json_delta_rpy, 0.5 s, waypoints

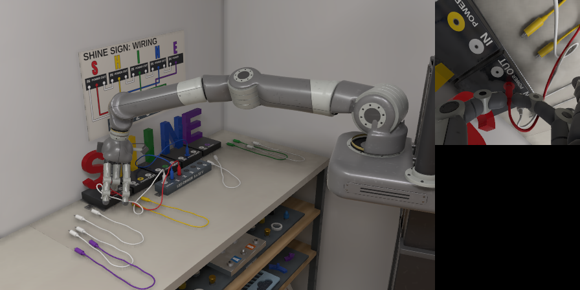R 868 53 55, 17 13 -98, -60 80 0, 6, tips 0 -13 156, 30 113 166, 0 17 159, -30 114 166. Base. Camera 57 1248 804, 31 -86 -40, -94 -34 -1

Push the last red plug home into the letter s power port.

{"arm": {"position": {"x": -1.3, "y": 0.8, "z": -14.5}, "rotation": {"roll": -0.1, "pitch": 0.4, "yaw": -0.2}, "grip": 0.00, "thumb": {"thumb_x": 0.0, "thumb_y": 9.0, "thumb_z": -4.8}, "index": {"index_x": 0.0, "index_y": -2.0, "index_z": 1.1}, "middle": {"middle_x": 0.0, "middle_y": -16.2, "middle_z": -7.9}, "ring": {"ring_x": 0.0, "ring_y": -2.9, "ring_z": 1.6}}, "base": {"forward": -0.1, "left": 0.0, "turn_left": 0.0}}
